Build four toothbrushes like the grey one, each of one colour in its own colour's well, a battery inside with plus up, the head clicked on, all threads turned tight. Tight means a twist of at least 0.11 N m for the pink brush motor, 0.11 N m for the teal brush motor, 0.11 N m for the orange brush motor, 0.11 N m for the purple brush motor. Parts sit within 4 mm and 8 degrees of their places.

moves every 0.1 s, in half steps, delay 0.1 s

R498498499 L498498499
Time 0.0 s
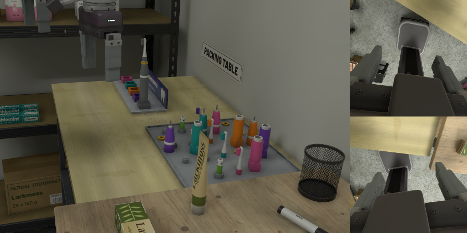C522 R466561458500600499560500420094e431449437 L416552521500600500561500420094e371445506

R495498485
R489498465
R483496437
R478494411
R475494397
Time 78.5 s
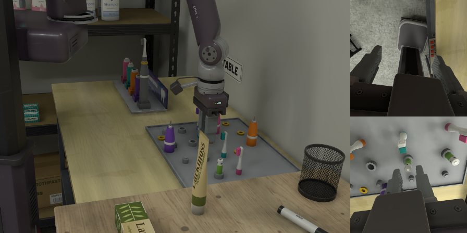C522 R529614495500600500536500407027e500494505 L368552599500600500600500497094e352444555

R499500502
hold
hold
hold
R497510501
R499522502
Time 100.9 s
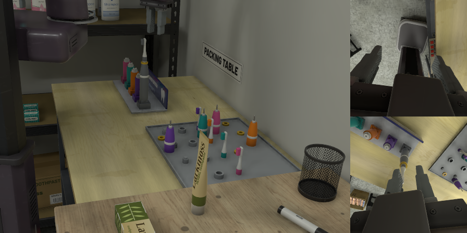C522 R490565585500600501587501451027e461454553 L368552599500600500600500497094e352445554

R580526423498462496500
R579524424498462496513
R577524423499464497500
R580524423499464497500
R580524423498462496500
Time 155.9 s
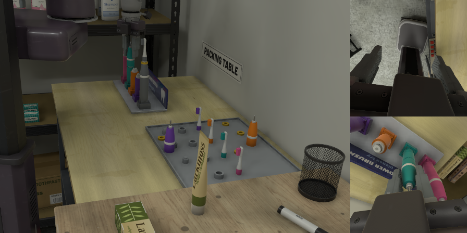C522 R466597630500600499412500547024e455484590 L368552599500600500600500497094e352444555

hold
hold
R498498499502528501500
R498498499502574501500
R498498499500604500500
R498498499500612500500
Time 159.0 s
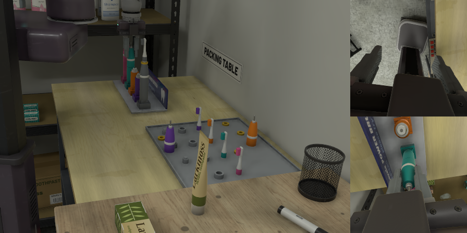C522 R466598630500600499403500477023e455485590 L368552599500600500600500497094e351445554

R499498497500540500500
hold
hold
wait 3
R498496496
hold
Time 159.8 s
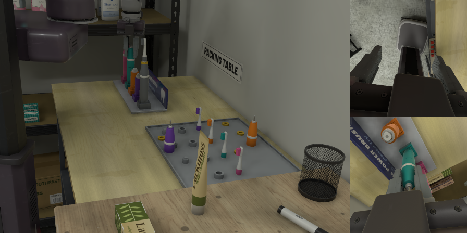C522 R466598630500600500400500505023e455485590 L368552599500600500600500497094e351445554

hold
R499498497500500500515
hold
hold
R499498497500472500500
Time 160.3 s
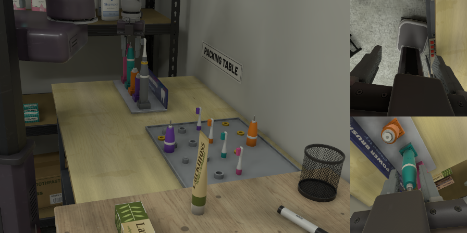C522 R466597629500600500400500505038e455484590 L368552599500600500600500497094e351445554

R498498499500428500500
R498498499500402500500
R499498497501394498500
R499498497501392498500
R498496499500392500500
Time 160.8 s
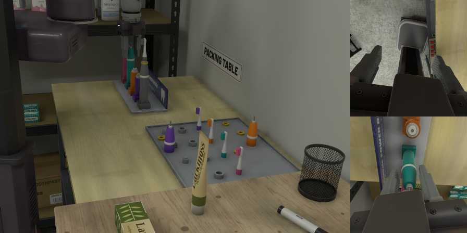C522 R466598629500600500417500444038e455484590 L368552599500600500600500497094e351445554

R498496499500392500500
R499498497500392500500
R499498497500394500500
R499498497500394500500
R498498499501392498500
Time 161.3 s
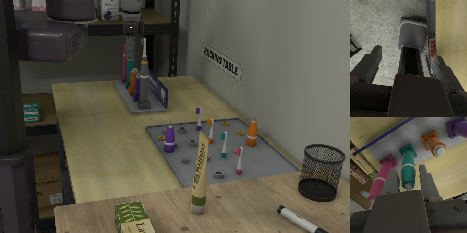C522 R466597629500600500512500401038e455484590 L368552599500600500600500497094e351445554

R498498499501392498500
R499498497500392500500
R499498497500392500500
R498498499500392500500
R498498499501392498500
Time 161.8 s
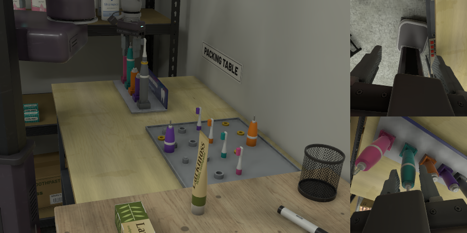C522 R466597629500600500590500457038e455484590 L368552599500600500600500497094e351445554

R499498497501392498500
R499498497500392500500
R499498497500392500500
R499498497501394498500
R499498497501394498500
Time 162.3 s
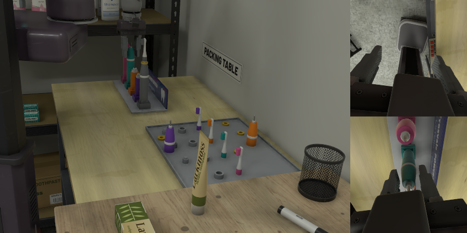C522 R466597629500600500585500553038e455484590 L368552599500600500600500497094e351445554

R498498499501392498500
R498498499500420500500
R498498499500464500500
R499498497
R499498497500500500462
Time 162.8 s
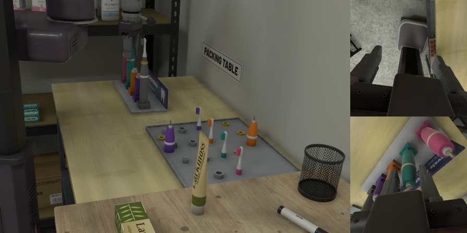C522 R466597629500600500535500594038e455484590 L368552599500600500600500497094e351445554

hold
hold
R498498499501500498500
hold
R498498499500526500500
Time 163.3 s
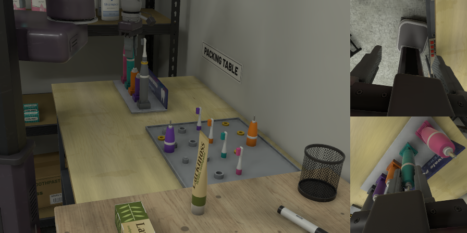C522 R465597629500600500534500594023e455484590 L368552599500600500600500497094e351445554

R499498497500568500500
R499498497500594500500
R499498497500602500500
R499498497500602500500
R499498497500604500500
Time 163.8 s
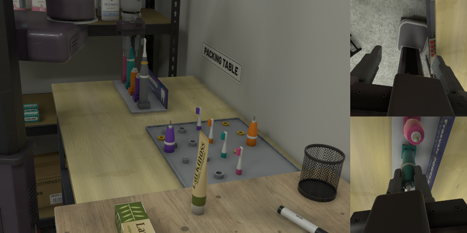C522 R465597629500600500587500549023e455484590 L368552599500600500600500497094e351445554

R499498497500604500500
R501498498500604500500
R501498498500602500500
R501498498500602500500
R499498497500604500500
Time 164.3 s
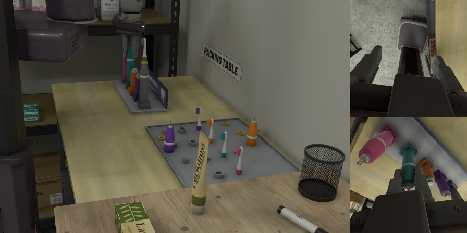C522 R465598629500600500594500466023e455484590 L368552599500600500600500497094e351445554

R499498497498604499500
R499498497498604499500
R499498497500604500500
R501498498502580501500
R501500498500540500500
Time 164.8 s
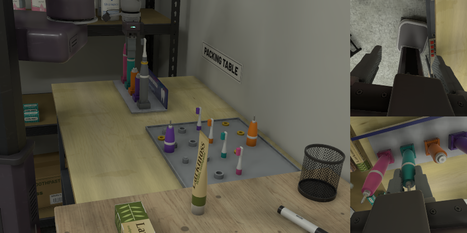C522 R465597629500600500521500402024e455484590 L368552599500600500600500497094e351445554

R499500497
R499500497500504500500
hold
R499500497500502500517
hold
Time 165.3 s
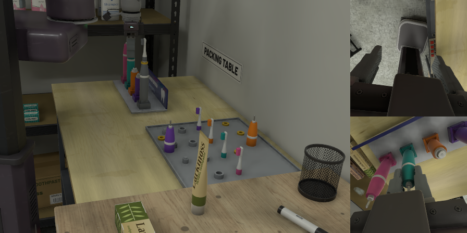C522 R465597629500600500512500401023e455484590 L368552599500600500600500497094e351445554

hold
R498498499500502500500
hold
R498482499500496500500
R499458497500490500500
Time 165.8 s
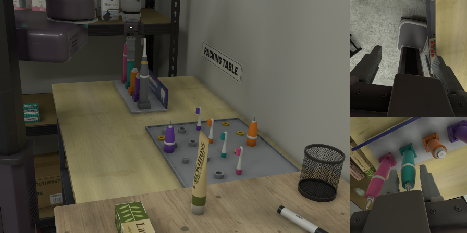C522 R465598629500600500511500401040e455484590 L368552599500600500600500497094e351445554

R502428497500482500500
R504408490500472500500
R523420472500466500500
R547454445500464500500
R565486427500464500500
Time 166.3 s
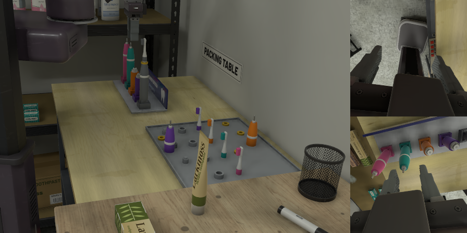C522 R469579626500600501533501406040e454472582 L368552599500600500600500497094e351445554

R575506419498466499500
R578516414498468499500
R576518413498468499500
R575516412498468499500
R576516411499468497500
